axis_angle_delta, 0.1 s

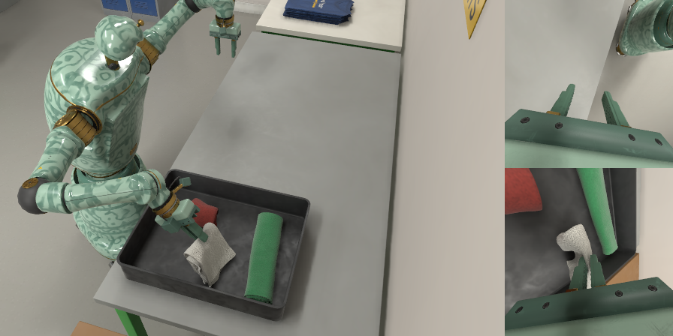R 654 -465 130, 63 -2 -78, 78 0 63, 8. L 461 332 203, -1 -1 -100, -100 -1 1, 51. Base. Camera 952 -1039 1063, -18 67 -72, 96 27 1

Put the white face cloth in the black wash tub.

right position: -3.3 0.0 -2.4; rotation: 0.02 1.00 -0.02 2.5; gripper: 0.5
left position: 0.0 0.0 0.0
base: 0.0 0.0 0.0
